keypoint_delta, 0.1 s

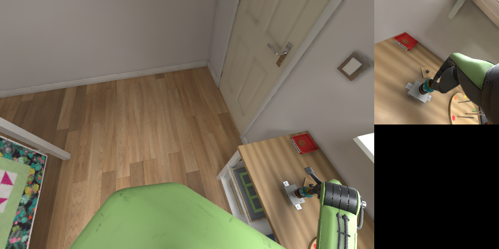R 495 640 82, -1 100 0, 96 1 26, 1, tips 15 35 124, 16 57 126, 6 44 69, -10 41 61. Base. Camera 789, 0 86 51, 100 0 0

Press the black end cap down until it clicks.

R500500499505500501496500499t509553462i512449457m500500498r500500498 B500500500
